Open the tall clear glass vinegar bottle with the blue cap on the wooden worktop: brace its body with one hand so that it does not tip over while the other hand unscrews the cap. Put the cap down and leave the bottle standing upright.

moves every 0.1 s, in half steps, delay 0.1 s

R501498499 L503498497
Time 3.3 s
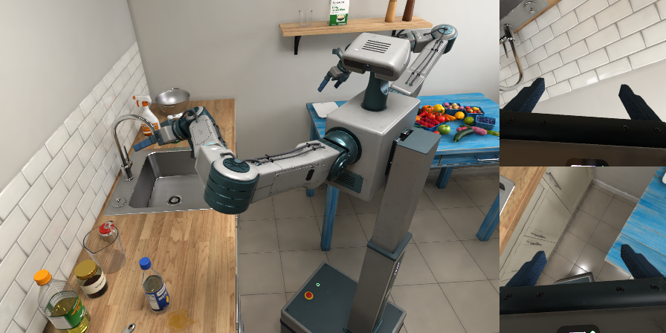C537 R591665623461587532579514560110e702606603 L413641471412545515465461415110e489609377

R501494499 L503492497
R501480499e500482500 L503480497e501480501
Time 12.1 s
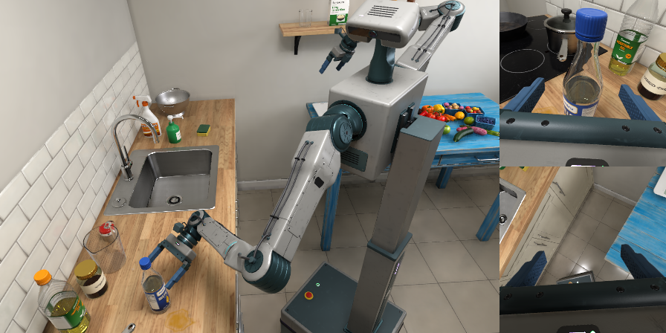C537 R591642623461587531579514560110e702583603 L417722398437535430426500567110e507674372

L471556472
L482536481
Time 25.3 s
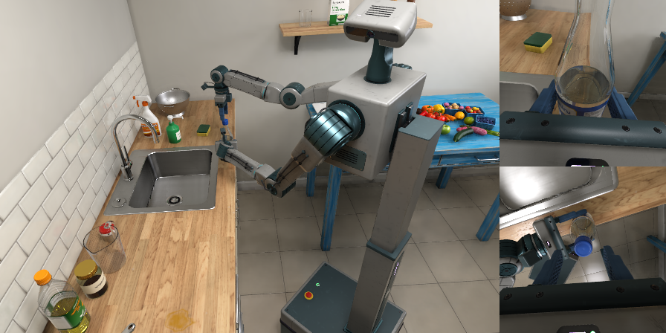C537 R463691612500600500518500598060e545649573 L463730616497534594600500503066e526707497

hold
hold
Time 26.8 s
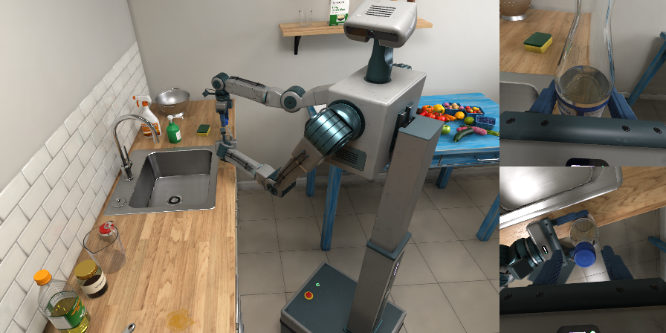C537 R463700611500600500518500598060e545652572 L463730616497534594600500503066e526707497

hold
R504496496500500500461
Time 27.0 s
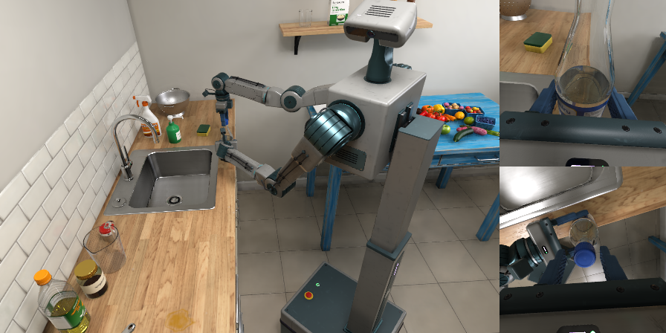C537 R463700611500600500518500598031e545652572 L463730616497534594600500503066e525707497

R506496495
hold
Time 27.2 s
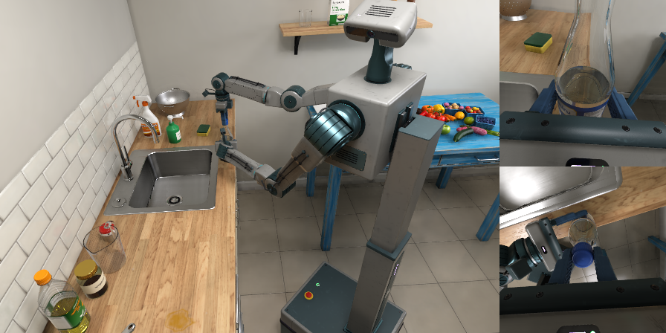C537 R463700611501600500518500598030e545652572 L463730616497534594600500503066e525707497

hold
hold
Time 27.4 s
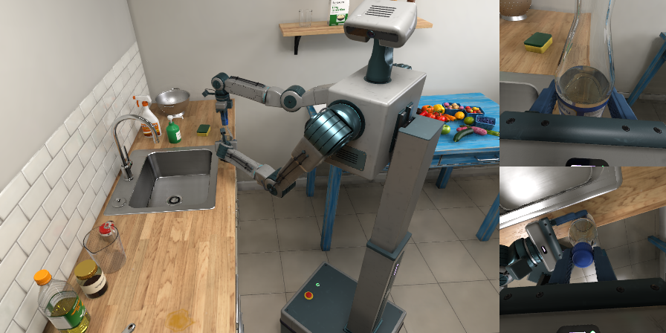C537 R463700611500600500518500598030e545652572 L463730616497534594600500503066e526707497

hold
hold
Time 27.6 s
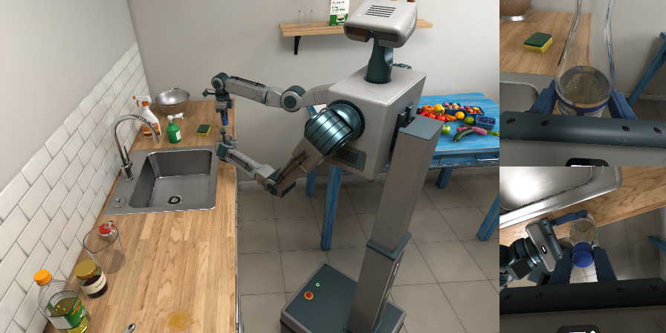C537 R463700611500600500518500598030e545652572 L463730616497534594600500503066e526707497

R504496496499488501500
R504496496499470501500
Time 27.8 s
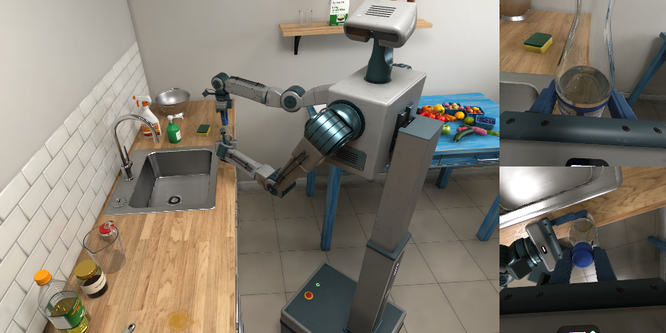C537 R463700611500600500518500598030e545652572 L463730616497534594600500503066e526707497

R504496496500438500500
R506496495500406500500
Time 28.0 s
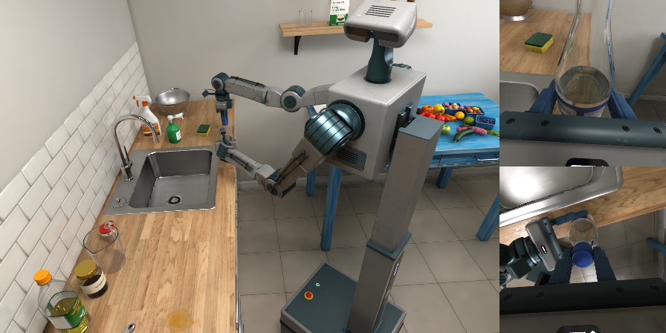C537 R463700611500600500510500599030e545652572 L462730616496534594600500504066e526707497

R506496495500380500500 L504494499500504500500
R506496495499362501500
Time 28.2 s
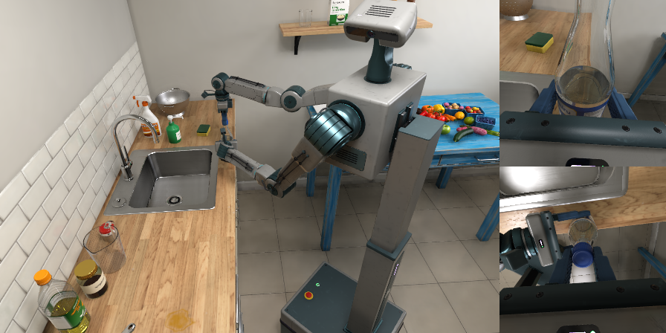C537 R463700611500600501484499599030e545652572 L462730616496534594600500504066e526707497

R506496495497354500500
R504496496497352500500
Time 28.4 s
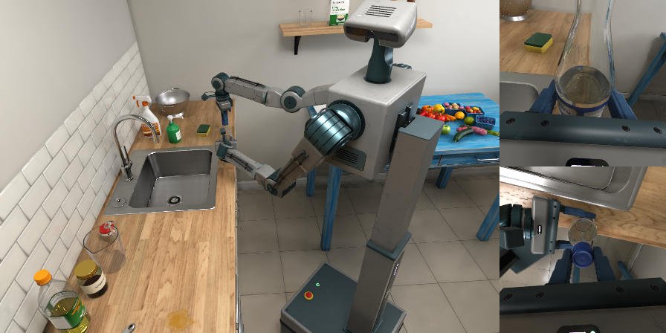C537 R463699611500600501440499580030e545652572 L463730616498534594600500503066e525707497

R504496496497352500500
R506498495497352500500
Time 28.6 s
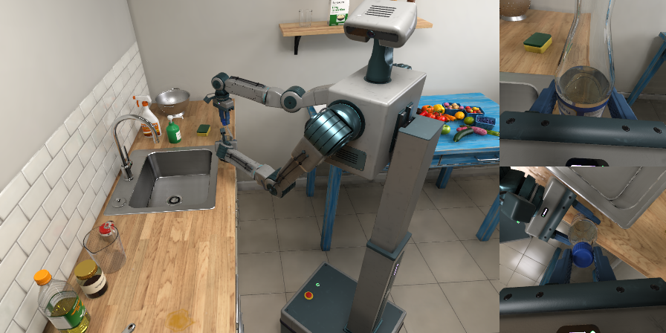C537 R463699611500600501413500549030e545652572 L463730616498534594600500502066e525707497

R506498495497352500500
R506498495499352499500
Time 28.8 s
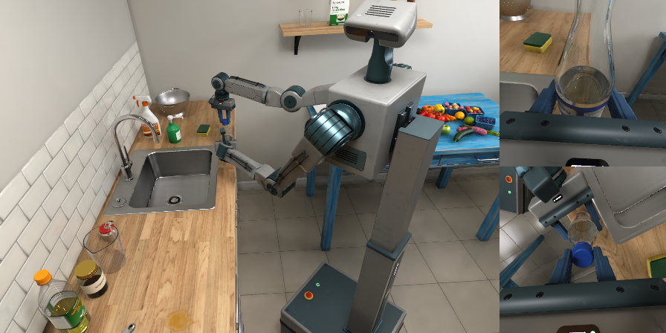C537 R463699611500600501402500521030e545652572 L463730616498534594600500502066e525707497

R506498495499352499500
R506498495499352499500
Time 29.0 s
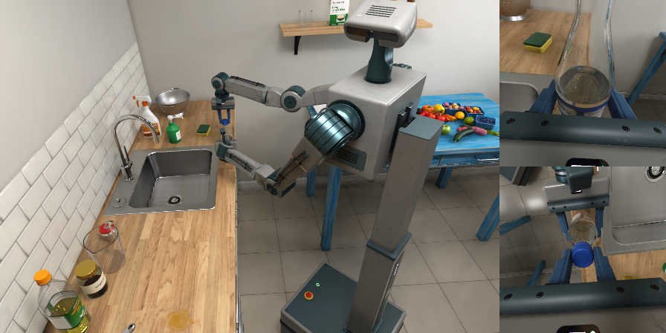C537 R463699611500600501402500480030e545652572 L463730616498534594600500502066e525707497

R507498496499350499500
R507498496499350499500
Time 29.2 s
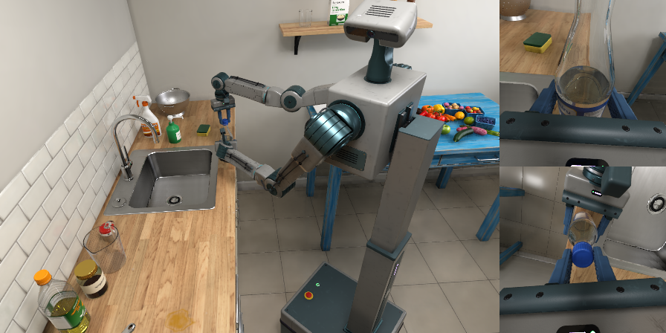C537 R463699611500600501424501435030e545652572 L463730616498534594600500502066e525707497

R507498496499350499500
R507500496499352499500
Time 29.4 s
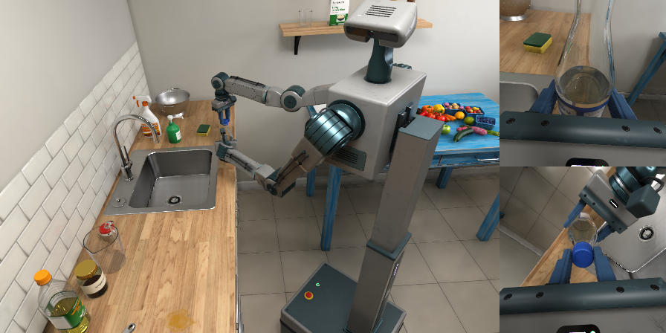C537 R463699611500600501457501410030e545652572 L463730616498534594600500502066e525707497

R507500496500352500500
R507500496500352500500
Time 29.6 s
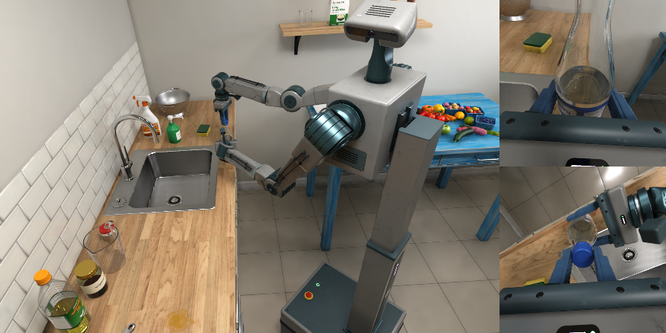C537 R463699611500600501496501400030e545652572 L463730616498534594600500502066e525707497

R507500496500352500500
R506500495499352499500
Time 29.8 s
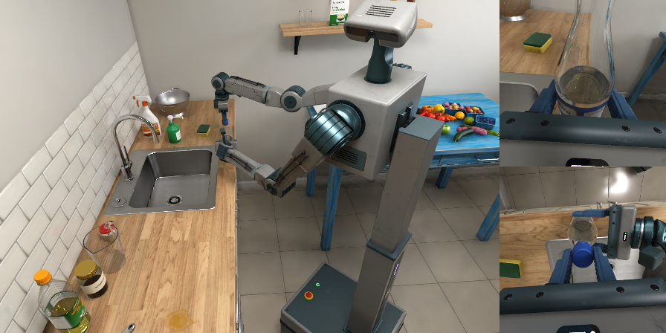C537 R463699611500600501527501404030e545652572 L463730616498534594600501502066e525707497

R506500495499352499500
R504500496499352499500
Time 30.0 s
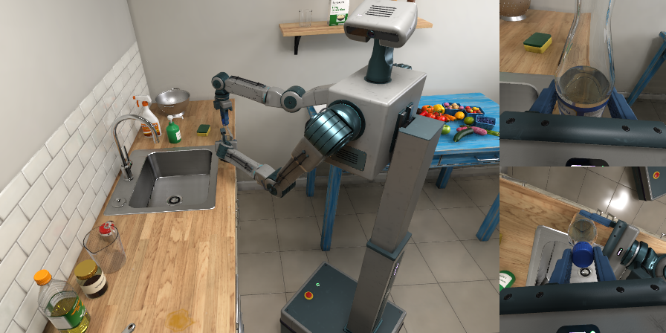C537 R463699611500600501571500429030e545652572 L463730616498534594600500502066e525707497

R506500495500352500500
R507502496499352501500
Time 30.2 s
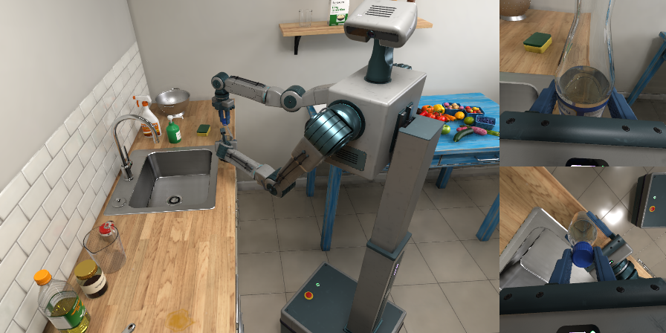C537 R463699611500600501593500463030e545652572 L463730616498534594600500502066e525707497

R507502496499352501500
R506502497499354499500
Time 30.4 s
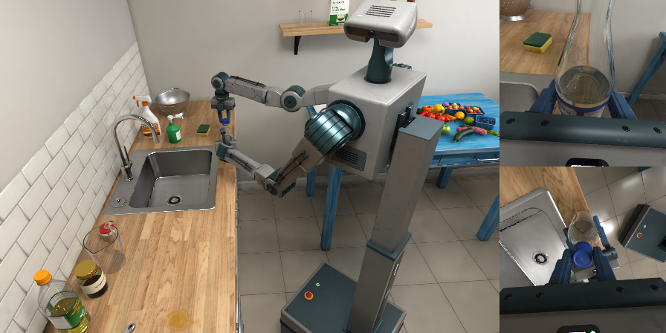C537 R463699611500600501600500493030e545652572 L463730616498534594600500502066e525707497

R506502497499360499500
R504502496500374500500
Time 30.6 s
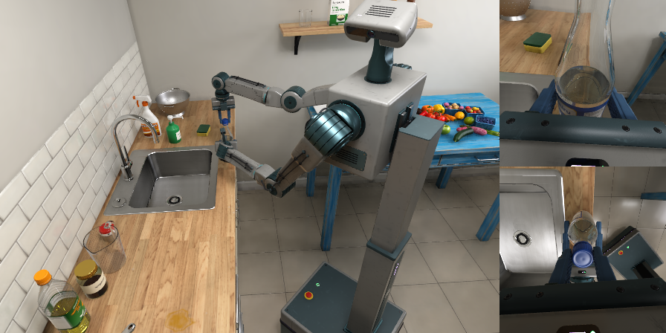C537 R463699611500600501591499542030e545652572 L463730616498534594600500502066e525707497

R504502496499408501500
R506500495499442501500
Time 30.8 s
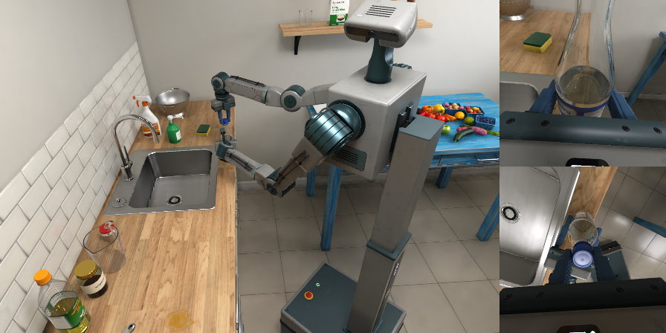C537 R463699611500600501578500563030e545652572 L463730616498534594600500502066e525707497

R507496496
R506490497500488500500
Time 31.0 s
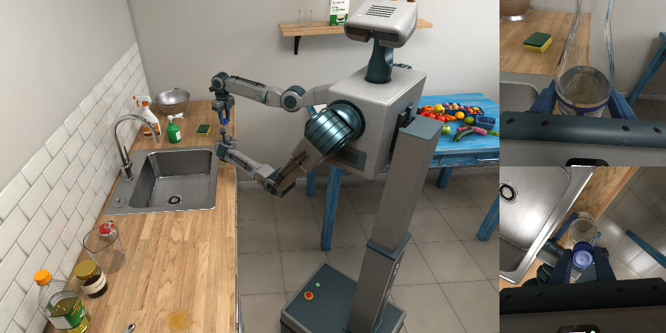C537 R463699611500600500566500575030e545652572 L463730616498534594600500502066e525707497

R506484497
R506480497
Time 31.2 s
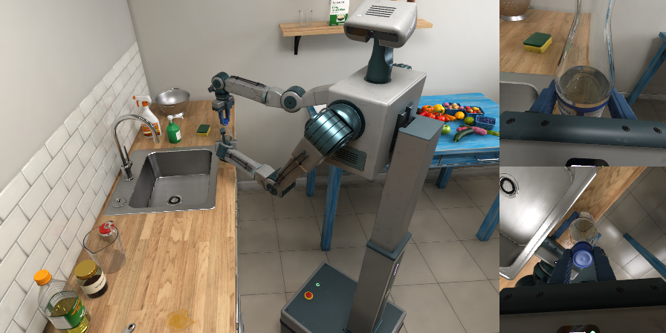C537 R463698611500600500565500576030e545652572 L463730616498534594600500502066e525707497

R506482495
hold
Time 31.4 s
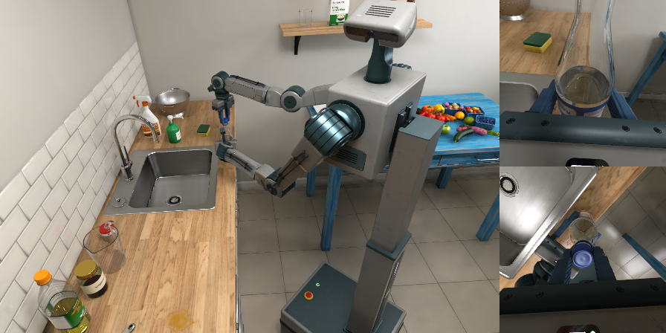C537 R463697611500600500565500576030e545652572 L463730616498534594600500502066e525707497

hold
R506494497
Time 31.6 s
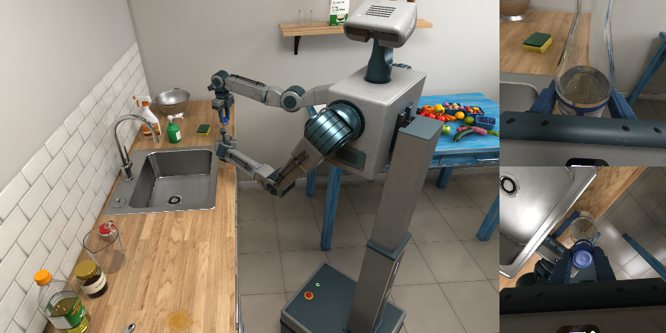C537 R463697611500600500565500576030e545652572 L463730616498534594600500502066e525707497

hold
hold
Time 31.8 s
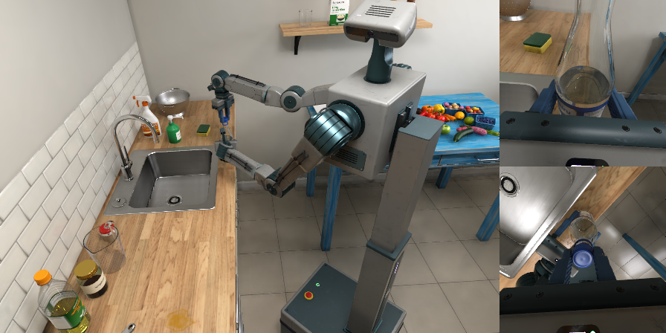C537 R463697611500600500565500576030e545652572 L463730616498534594600500502066e525707497

R506486497
R506476497
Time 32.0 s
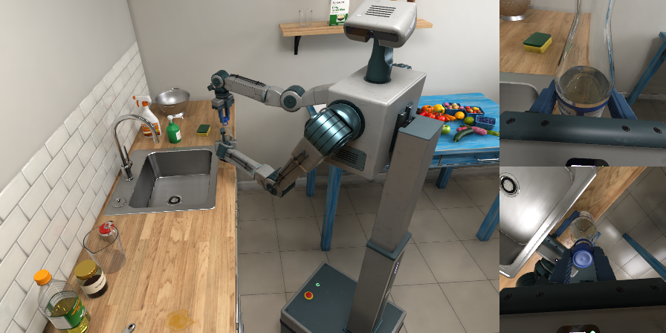C537 R463697611500600500565500576030e545652572 L463730616498534594600500502066e525707497

R506456497
R507442496 L503488497
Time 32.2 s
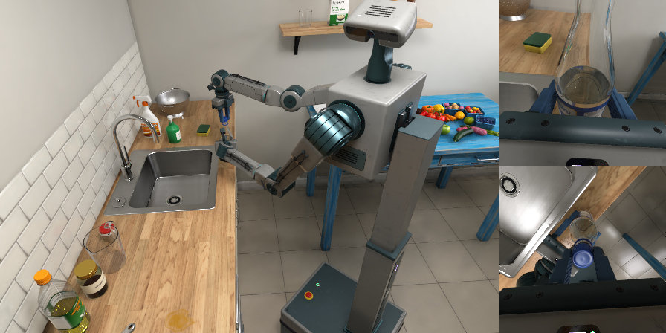C537 R463695611500600500565500576030e545651572 L463730616498534594600500502066e525707497

R506438497 L503476497
R507446496 L503462494500498500500
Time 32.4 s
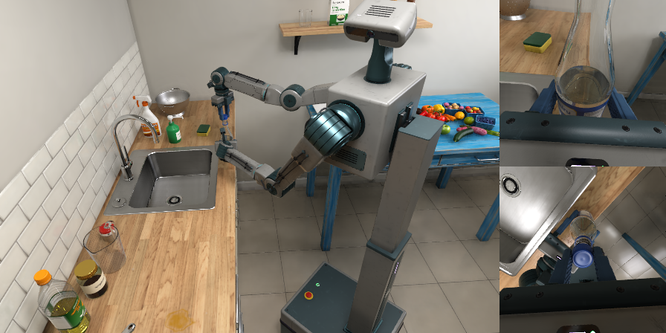C537 R463690611500600500565500576030e544650572 L463730616498535594600500502066e525707497

R507462496 L501456486501496501500
L497462470501492501500
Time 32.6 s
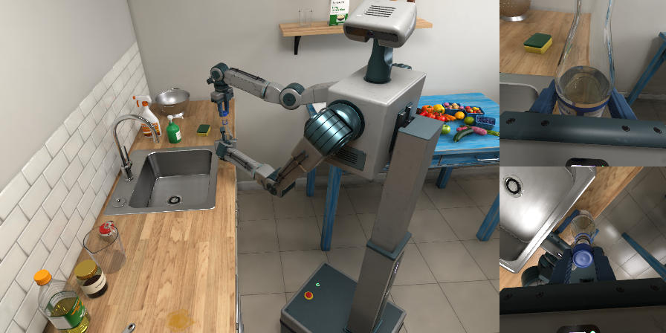C537 R463686611500600500565500576030e544648572 L462728616497535594600500503066e526707497

L489472447501484501500
L483482426501476499500
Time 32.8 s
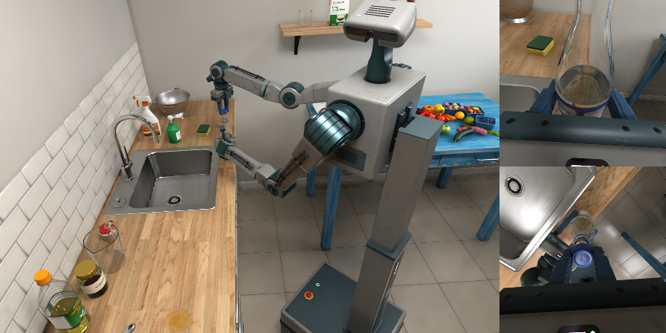C537 R463685611500600500565500576030e544648572 L462725613494535594600501506066e528709495

R504496496 L476490400501468499500
L468492380503462500500
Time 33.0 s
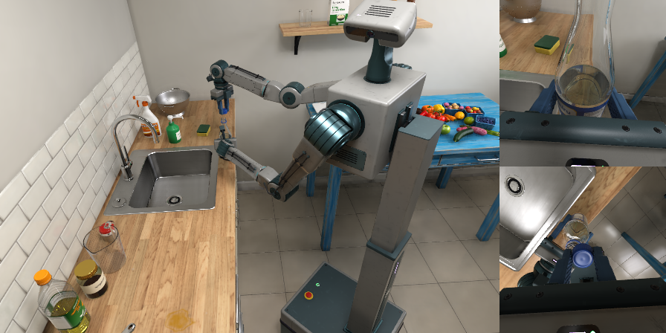C537 R463685611500600500565500576030e544648572 L460724606486535593599500514066e531712490

L465494361501456501500
L461492351501454501500
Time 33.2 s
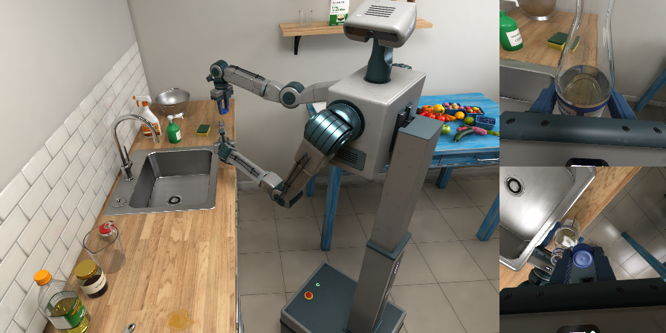C537 R463685611500600500565500576030e544647572 L456724595476535591597500526066e535717482

L461492345501452501500
R507496499 L460492341501450501500
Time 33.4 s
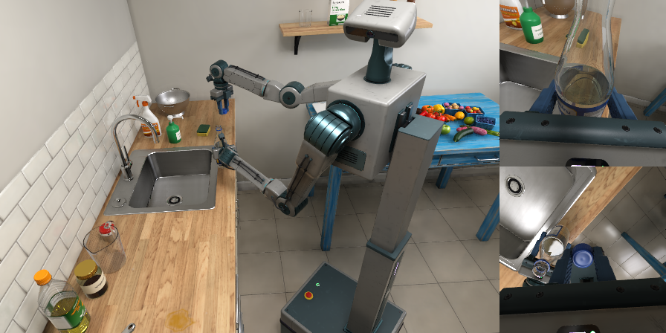C537 R463685611500600500565500576030e544647572 L453724583464535587592500538066e539720474

R508500503499504501500 L460494341501450501500
R510508507494512503500 L461494340501450501500
